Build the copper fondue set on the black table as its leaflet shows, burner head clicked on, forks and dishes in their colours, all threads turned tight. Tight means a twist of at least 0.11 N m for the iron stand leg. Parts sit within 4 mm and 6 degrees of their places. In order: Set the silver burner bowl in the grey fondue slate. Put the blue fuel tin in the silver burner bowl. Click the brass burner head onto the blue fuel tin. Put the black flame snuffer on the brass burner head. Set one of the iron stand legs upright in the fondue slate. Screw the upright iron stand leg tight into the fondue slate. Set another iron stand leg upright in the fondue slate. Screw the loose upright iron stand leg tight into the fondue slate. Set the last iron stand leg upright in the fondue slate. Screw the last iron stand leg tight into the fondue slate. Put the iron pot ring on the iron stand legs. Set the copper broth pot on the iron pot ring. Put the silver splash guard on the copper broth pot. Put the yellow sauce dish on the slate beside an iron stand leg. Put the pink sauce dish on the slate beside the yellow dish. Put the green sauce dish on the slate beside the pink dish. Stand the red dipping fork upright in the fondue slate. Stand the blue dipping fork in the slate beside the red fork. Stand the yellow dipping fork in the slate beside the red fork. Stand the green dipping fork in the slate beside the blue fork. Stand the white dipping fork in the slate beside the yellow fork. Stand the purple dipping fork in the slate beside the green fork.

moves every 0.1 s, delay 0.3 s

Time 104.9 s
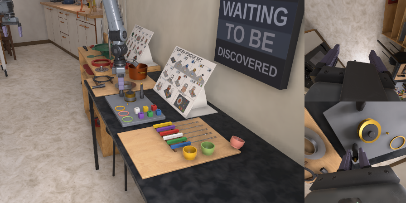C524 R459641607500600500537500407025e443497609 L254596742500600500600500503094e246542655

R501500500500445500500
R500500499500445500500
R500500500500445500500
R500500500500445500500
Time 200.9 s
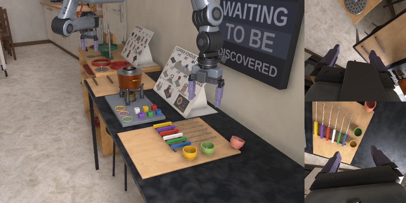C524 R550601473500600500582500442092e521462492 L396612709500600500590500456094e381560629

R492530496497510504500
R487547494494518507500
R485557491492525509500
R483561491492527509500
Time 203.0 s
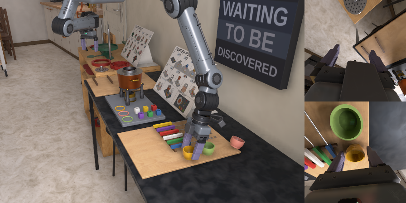C524 R539653467477597491538500408058e526518497 L396612709500600500590500456094e381560629

R500497500
R500485501500502500500
R497474504500505500500
R484476520500512500500
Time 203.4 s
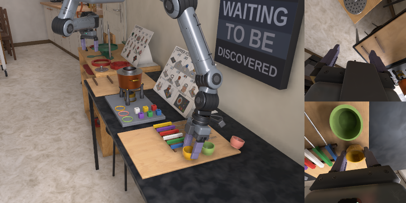C524 R539652467477597491538500408053e526517497 L396612709500600500590500456094e381560629

R469486539500519500500
R460495550501521501500
R460497552501522500500
R461497552500523500500
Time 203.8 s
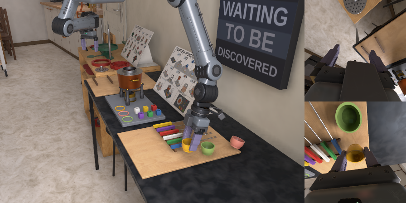C524 R534643473477597493525499403053e527503493 L397613709500600500590500456094e381560629

R460498551500523500500
R459499552501523500500
R460498552501522500500
R460498551500522501500
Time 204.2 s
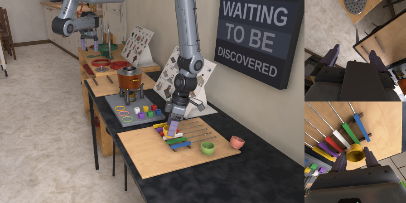C524 R516642496476597501491499400053e526499491 L396612709500600500590500456094e381560629

R460498551500523501500
R460498551501523500500
R460498551501522500500
R460498551500522500500e494527504
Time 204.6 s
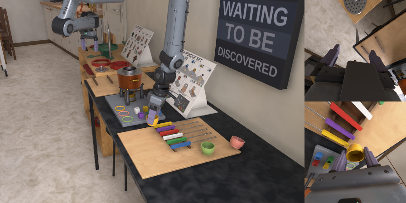C524 R499641519477597510458499409053e525502491 L396612709500600500590500456094e381560629

R461498552500522500500
R462498552501522500500
R460498549500522500500
R463500546500521500500
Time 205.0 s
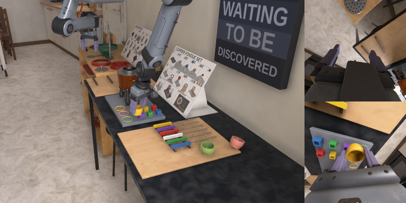C524 R481640542482597517429500429053e522514493 L396612709500600500590500456094e381560629

R469505541500518500500
R482514525500511500500
R493521509
R500515501
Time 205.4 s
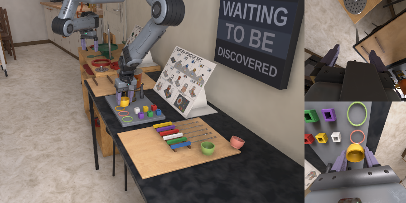C524 R464640563489597522410500456053e511532496 L396612709500600500590500456094e381560629

hold
hold
hold
hold
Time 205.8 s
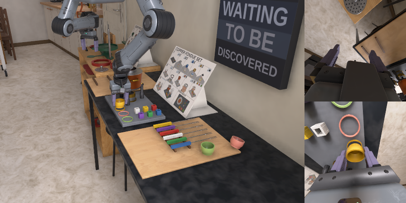C524 R461647568490597523408500462053e508537499 L396612709500600500590500456094e381560629

R500506500
R500512500
R500509501501500500500
hold
hold
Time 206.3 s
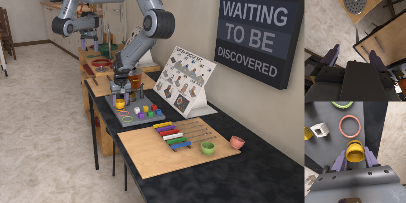C524 R461649567490597523408500461053e508538499 L396612709500600500590500456094e381560629

hold
hold
R500501500500500500513
hold
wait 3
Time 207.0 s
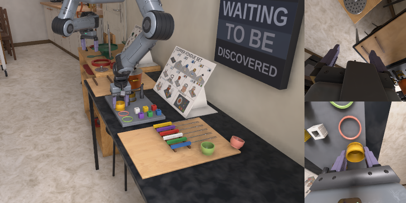C524 R461650568490597523408500461053e508538499 L396612709500600500590500456094e381560629

hold
R500492500500501500500
R500478500500503500500
R512474492499507500500
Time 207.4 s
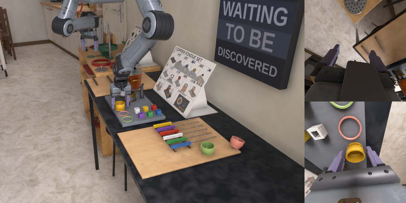C524 R461650568490597523408500461066e508539500 L396612709500600500590500456094e381560629

R532481480498512500503
R549489471498516500500
R554494467498518500500
R555497467498519500500
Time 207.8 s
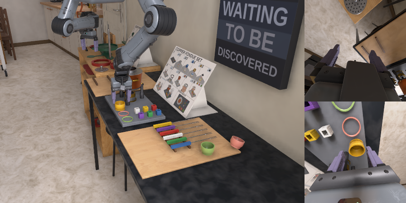C524 R468641564493597523404500472066e512530495 L396612709500600500590500456094e381560629

R555498467498518500500
R556498466498518500500
R556498466498519500500
R554498466497519500500
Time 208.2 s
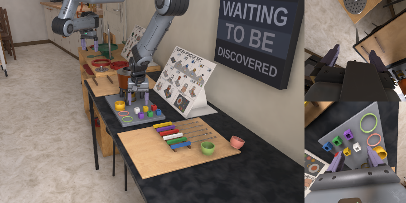C524 R492639549499598521400499500069e521513491 L396612709500600500590500456094e381560629

R554498466497518500500
R555498466498518500500
R555498466498518501500
R555498466498518501500
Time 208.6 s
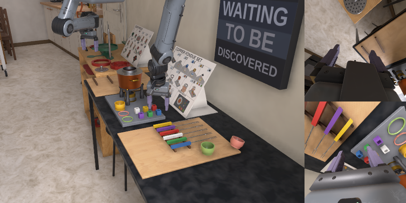C524 R516638534504599517404500528069e525500491 L396612709500600500590500456094e381560629

R555498466498519501500
R554498466498519501500
R554498466498518501500
R554498466498518502500
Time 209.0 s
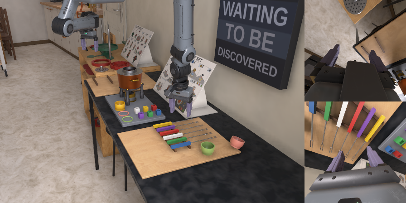C524 R541637519507599512416499554069e527495492 L396612709500600500590500456094e381560629

R554497466498518502500
R555497467498518501500
R554498467498518501500
R550500468498517501500
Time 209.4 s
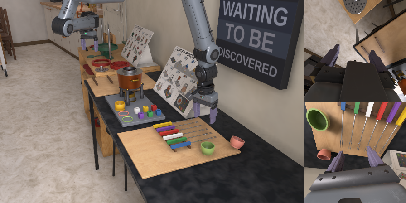C524 R565636503507599508434499576069e528498493 L396612709500600500590500456094e381560629

R544502471498515501500e512534521
R535507478499512501500e516535528
R521516489499507500500e513534529
R506521496
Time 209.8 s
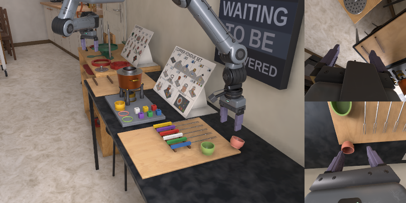C524 R587636489506600504456500590069e531512499 L396612709500600500590500456094e381560629

R500514499
hold
hold
hold
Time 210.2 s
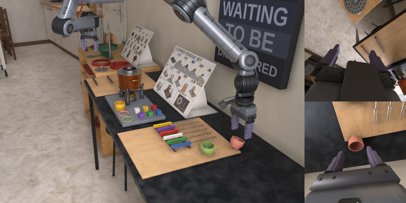C524 R592643487506600503462500593069e535523509 L396612710500600500590500456094e381560629

hold
hold
R499508502
R498516504
